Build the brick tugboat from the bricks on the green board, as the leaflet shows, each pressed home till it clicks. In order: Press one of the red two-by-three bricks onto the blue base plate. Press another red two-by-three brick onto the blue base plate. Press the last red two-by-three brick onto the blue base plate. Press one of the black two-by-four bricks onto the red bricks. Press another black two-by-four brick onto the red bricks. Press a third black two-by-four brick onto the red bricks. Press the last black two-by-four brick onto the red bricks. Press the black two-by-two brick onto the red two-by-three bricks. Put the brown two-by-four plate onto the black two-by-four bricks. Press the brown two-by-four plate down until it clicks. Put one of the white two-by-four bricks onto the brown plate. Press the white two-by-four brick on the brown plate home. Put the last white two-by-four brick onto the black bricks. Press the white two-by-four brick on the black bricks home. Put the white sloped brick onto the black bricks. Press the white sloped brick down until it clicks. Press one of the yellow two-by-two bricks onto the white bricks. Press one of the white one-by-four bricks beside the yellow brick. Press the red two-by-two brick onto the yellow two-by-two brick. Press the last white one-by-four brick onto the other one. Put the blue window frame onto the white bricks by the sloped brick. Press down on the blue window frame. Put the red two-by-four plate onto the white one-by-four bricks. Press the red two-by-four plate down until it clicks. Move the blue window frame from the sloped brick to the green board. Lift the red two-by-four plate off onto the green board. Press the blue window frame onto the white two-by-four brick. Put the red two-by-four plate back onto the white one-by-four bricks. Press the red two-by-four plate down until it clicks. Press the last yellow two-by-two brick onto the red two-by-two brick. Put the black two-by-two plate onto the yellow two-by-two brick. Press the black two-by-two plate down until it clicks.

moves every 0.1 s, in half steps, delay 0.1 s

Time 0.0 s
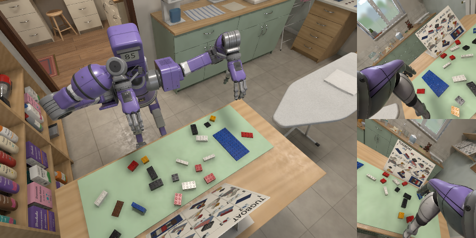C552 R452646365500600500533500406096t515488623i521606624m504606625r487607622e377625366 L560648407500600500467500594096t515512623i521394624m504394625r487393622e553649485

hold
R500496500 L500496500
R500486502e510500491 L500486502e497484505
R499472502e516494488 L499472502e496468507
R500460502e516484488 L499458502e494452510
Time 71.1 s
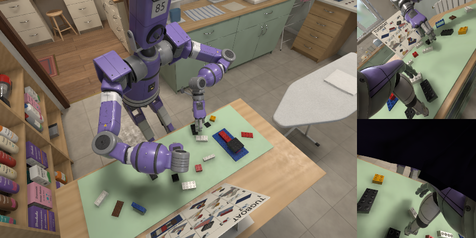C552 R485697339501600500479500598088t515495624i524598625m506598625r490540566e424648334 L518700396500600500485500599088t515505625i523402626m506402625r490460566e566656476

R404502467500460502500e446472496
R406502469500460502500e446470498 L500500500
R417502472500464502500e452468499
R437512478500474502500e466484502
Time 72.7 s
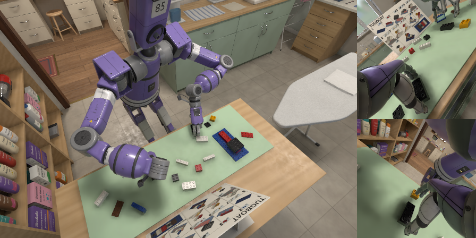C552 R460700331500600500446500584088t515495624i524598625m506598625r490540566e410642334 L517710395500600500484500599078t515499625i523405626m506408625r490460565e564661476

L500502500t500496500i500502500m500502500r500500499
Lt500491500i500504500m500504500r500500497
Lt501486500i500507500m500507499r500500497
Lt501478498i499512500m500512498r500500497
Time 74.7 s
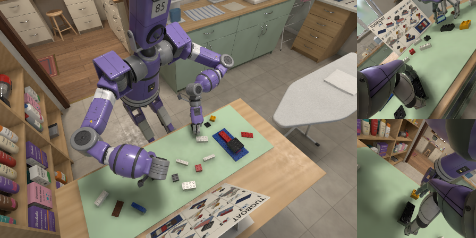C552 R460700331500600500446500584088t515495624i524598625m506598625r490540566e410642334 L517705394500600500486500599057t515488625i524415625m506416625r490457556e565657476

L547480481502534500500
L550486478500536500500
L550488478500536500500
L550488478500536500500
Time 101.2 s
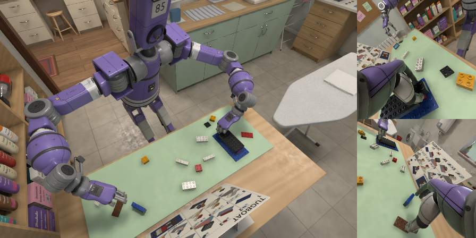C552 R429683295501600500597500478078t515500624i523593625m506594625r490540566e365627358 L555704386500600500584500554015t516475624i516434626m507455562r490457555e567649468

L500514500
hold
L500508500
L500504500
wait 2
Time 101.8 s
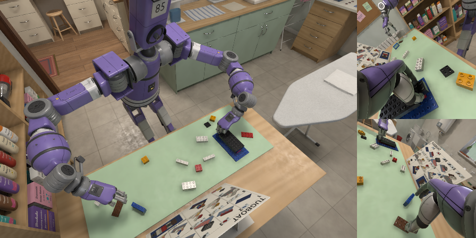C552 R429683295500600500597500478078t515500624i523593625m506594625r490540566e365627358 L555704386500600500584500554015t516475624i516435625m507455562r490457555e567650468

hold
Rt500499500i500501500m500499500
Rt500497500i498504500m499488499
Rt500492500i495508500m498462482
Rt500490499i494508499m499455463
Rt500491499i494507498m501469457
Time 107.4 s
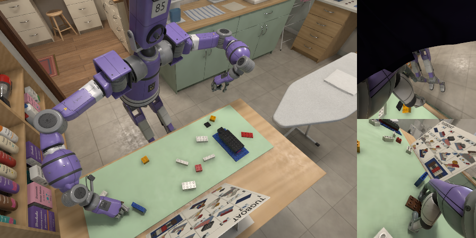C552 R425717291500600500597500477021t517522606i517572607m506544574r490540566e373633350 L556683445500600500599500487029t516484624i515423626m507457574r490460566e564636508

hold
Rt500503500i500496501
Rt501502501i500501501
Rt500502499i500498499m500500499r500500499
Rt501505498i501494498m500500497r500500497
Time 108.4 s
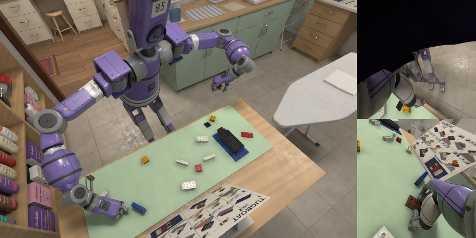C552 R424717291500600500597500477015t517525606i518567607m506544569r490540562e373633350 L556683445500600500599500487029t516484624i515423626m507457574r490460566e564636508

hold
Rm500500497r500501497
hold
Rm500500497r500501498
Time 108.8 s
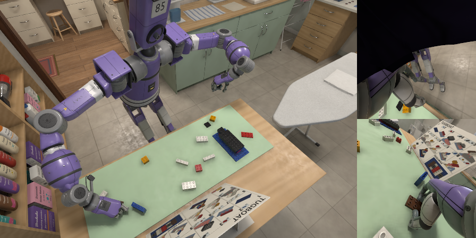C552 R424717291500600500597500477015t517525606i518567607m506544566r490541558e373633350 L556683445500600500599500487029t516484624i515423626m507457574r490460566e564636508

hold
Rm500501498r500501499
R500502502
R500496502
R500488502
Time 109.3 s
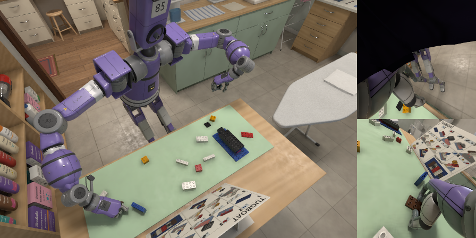C552 R424717291500600500597500477016t517525607i518567607m506545563r490542556e373633350 L556683445500600500599500487029t516484624i515423626m507457574r490460566e564636508

R500480500
R500474500
R500462500
R502448501
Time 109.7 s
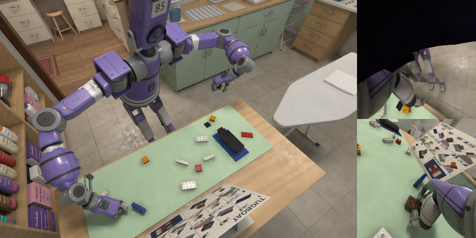C552 R424713291499600500597501477016t518525607i518567608m506545563r490542556e371631352 L556683445500600500599500487029t516484624i515423626m507457574r490460566e564636508

R518434508500502500500
R537432518500506500500 L500502500
R567450529500510500500
R585478539500512500500
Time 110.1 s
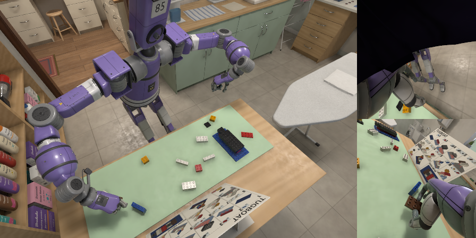C552 R429700293500600500597500474016t518525607i518567608m506545563r490542556e368629355 L556683445500600500599500487029t516484624i515423626m507457574r490460566e564636508

R599498546500514500500
R599500546500516498500
R599500546501516498500
R599500546501514498500
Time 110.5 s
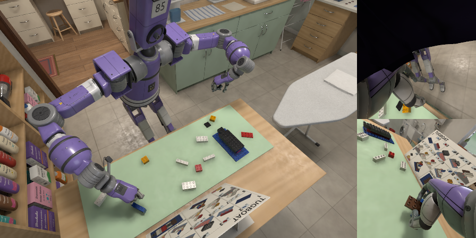C552 R449699302500600500593500464016t518525607i518567608m506545563r490542556e371630352 L556683444500600500599500487029t516484624i515423626m507457574r490460566e564636508

R599500546500514500500
R597500547500516500500
R599500546500516500500e556516460
R597500545500516498500 Le500492502
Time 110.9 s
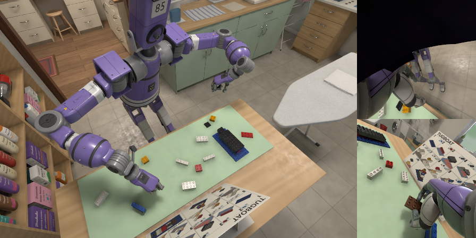C552 R470699312500600500589500455016t518525607i518567608m506545563r490542556e381634344 L556683444500600500599500487029t516484624i515423626m507457574r490460566e564636508

R599498544500516498500
R597502547500516500500
R599502546500516500500
R599500544500514500500
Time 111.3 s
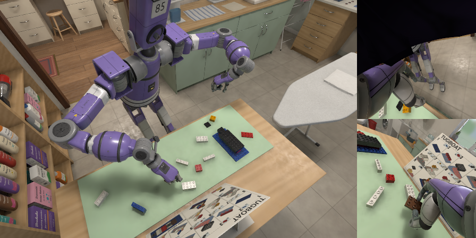C552 R490699321500600500584500446016t518525607i518567608m506545563r490542556e398638337 L556683444500600500599500487029t516484624i515423626m507457574r490460566e564635508

R599500546500514500500
R600500548500516500500e611518482
R600500548500516498500
R599500544500514498500 L500500500
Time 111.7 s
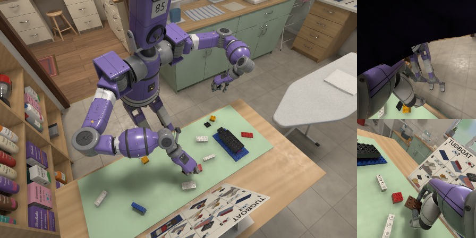C552 R510699331500600500578501437016t518525607i518567608m506545563r490542556e420642333 L556683444500600500599500487029t516484624i515423626m507457574r490460566e564635508

R599500546500514500500
R597500547498514500500e617512515
R597500547500514500500e617506524
R597500547500514500500e613506533
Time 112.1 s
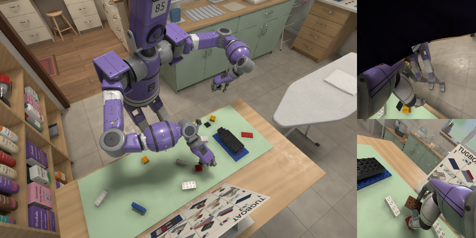C552 R530699340500600500571500429016t518525607i518567608m506545563r490542556e444645336 L556683444500600500599500487029t516484624i515423626m507457574r490460566e564635508

R597498545500516500500e611508543
R597500545498516499500e607506553
R600500548498514499500e607502561
R600500548500514498500e603500570
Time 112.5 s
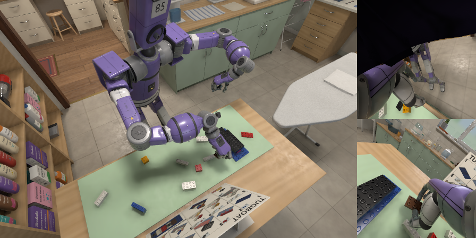C552 R550699349500600500562500422016t518525607i518567608m506545563r490542556e466646346 L556683444500600500599500487029t516484624i515423626m507457574r490460566e564635508

R595500545500514500500e597498578
R585502539500512498500e584496579
R562516528498508499500
R534524514498506499500
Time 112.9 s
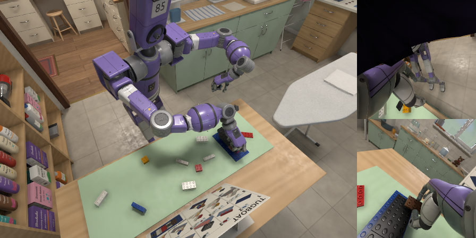C552 R569700358500600501555501417016t518525607i518567608m506545563r490542556e483646362 L556683444500600500599500487029t516484624i515423626m507457574r490460566e564635508

R514520505
R504508501
hold
hold
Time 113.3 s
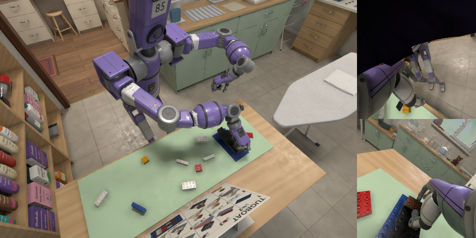C552 R572703360500600500553500415016t518525607i518567608m506545563r490542556e485647364 L556683444500600500599500487029t516484624i515423626m507457574r490460566e564635508

hold
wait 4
R501506498
R501510496
R501512498
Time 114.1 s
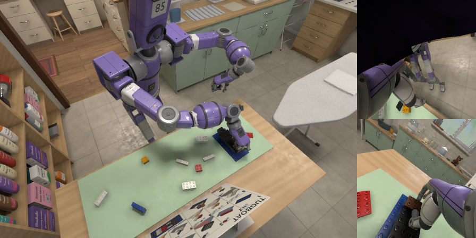C552 R572703359500600500553500416016t518525607i518567608m506545563r490542556e485648364 L556683444500600500599500487029t516484624i515423626m507457574r490460566e564635508

R502510500
hold
R500504502
R497504505
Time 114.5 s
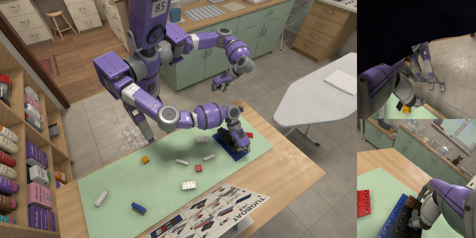C552 R572705359500600500554500416016t518525607i518567608m506545563r490542556e485648365 L556683444500600500599500487029t516484624i515423626m507457574r490460566e564635508

R494504508
hold
R498504500
R501502494
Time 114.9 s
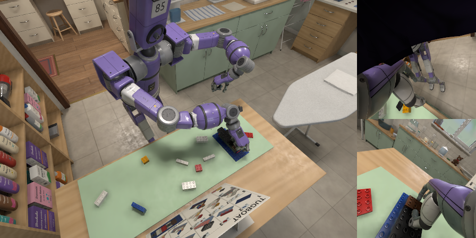C552 R572705360500600500554499416016t518525607i518567608m506545563r490542556e484649364 L556683444500600500599500487029t516484624i515423626m507457574r490460566e564635508

R503502493i501489494r499501499
hold
R500502500
hold
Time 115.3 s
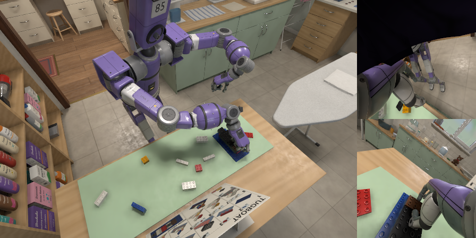C552 R572705359500600500554500416016t517525607i517567608m506545563r489543555e484648364 L556683444500600500599500487029t516484624i515423626m507457574r490460566e564635508

R500504500
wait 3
Rt500504499i501494498
Rt500500501i500499500
Rt500499500i500501500
Rt500498500i500502500
Rt500497500i500503500
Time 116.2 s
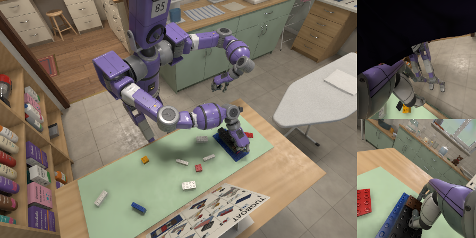C552 R572705359500600500554500416017t517525606i517568607m506545563r489543555e484649364 L556683445500600500599500487029t516484624i515423626m507457574r490460566e564635508

R500502500t500496501i500503500
Rt499493501i499505500m500499504r500498504
Rt499493501m500500506r501497506
Rt499494501m500500506r501498507
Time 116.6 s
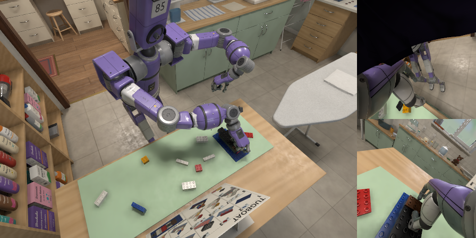C552 R572705359500600500554500416023t516520606i517573607m506544565r489542558e484649364 L556683444500600500599500487029t516484624i515423626m507457574r490460566e564635508

Rm500500506r500499506
Rt501497500m500499505r500500504
Rm500499504r500500503
R500494502
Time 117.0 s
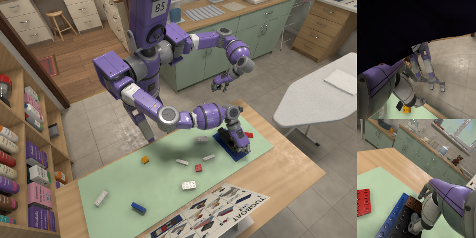C552 R572705359500600500553500416027t516517607i516575607m506544573r490540565e484649364 L556683444500600500599500487029t516484624i515423626m507457574r490460566e564635508

R500476502500500500500t501498500
R500456500t500501500
R500442498t500502500
R500452500t499503499
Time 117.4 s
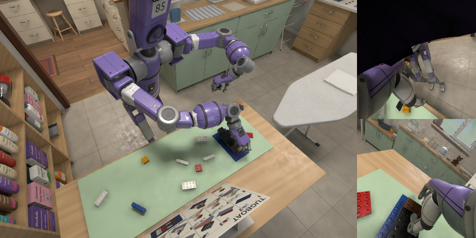C552 R572699359500600500554500416027t517517607i516575607m506543574r490540566e484645363 L556683444500600500599500487029t516484624i515423626m507457574r490460566e564635508

R500474500
Rt500501500
hold
hold
Rt504502501i500503502m500500501
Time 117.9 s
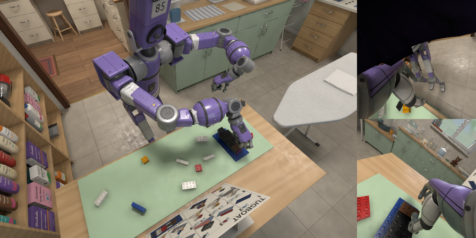C552 R572694359500600500553500415025t516519607i516575607m506543574r490540566e484644363 L556683444500600500599500487029t516484624i515423626m507457574r490460566e564635508

Rt523514504i500519507m499499515r500499507
Rt543533498i502542505m497528545r498508534
Rt546551484i505558490m497581544r495550553
Rt526560470i508542487m499601513r492594530
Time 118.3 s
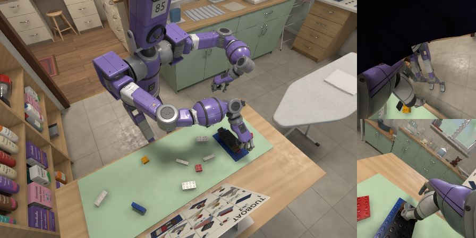C552 R572694359500600500553500415032t560549606i518618613m504573622r488550604e484644363 L556683444500600500599500487029t516484624i515423626m507457574r490460566e564635508

Rt497555467i509522487m501575485r492593495
Rt489534479i506509492m501532482r498555477
Rt495512491i502502499m500507495
Rt497494505i494479518m499483510r502496504
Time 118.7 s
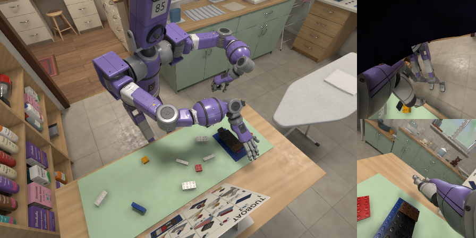C552 R572694359500600500553500416028t561601574i526642599m504648607r482643600e484644363 L556683444500600500599500487029t516484624i515423626m507457574r490460566e564635508

Rt492478514i490445530m500429514r503451521
Rt480465513i492420522m502403481r506409501
Rt469457502i497432507m502426458r507412461
Rt472466493m503468455r505451447
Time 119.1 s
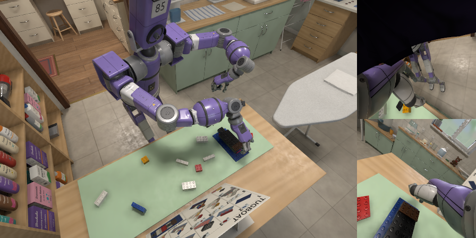C552 R572694359500600500553500416000t542568588i516561628m505550596r488552601e484644363 L556683444500600500599500487029t516484624i515423626m507457574r490460566e564635508

Rt482479495i501488497
Rt490490496i500497499m500498493
Rt495498497m500499498r500500497
R500502500497500497500t498499498
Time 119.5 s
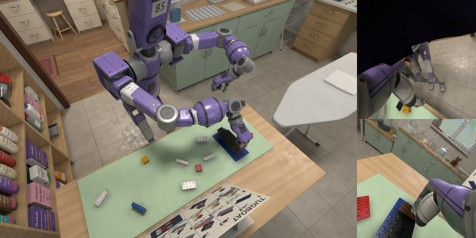C552 R572694359500600500553500416000t523545583i517548625m506544575r490540567e484644363 L556683444500600500599500487029t516484624i515423626m507457574r490460566e564635508

R499506502489500490500t499500498
R497510503482500484500t499500498e486508485
R495512503478500478500t499500498e484510483
R495512503478500478500t499500498
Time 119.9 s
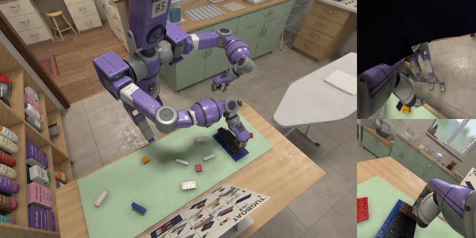C552 R571696359510599489553485416000t522544582i517547624m506543574r490540566e482645360 L556683444500600500599500487029t516484624i515423626m507457574r490460566e564635508

R495510505481498480500
R495512505484498485500
R497508503489498488500
R499504502492500492500
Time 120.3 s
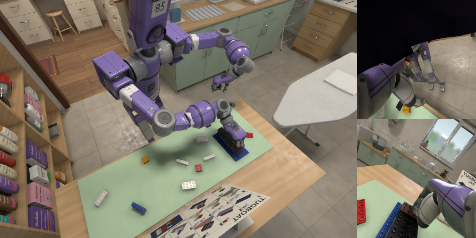C552 R571698360522595478551470420000t521544580i517547624m506543574r490540566e480649359 L556683444500600500599500487029t516484624i515423626m507457574r490460566e564635508

R500502500
hold
hold
hold
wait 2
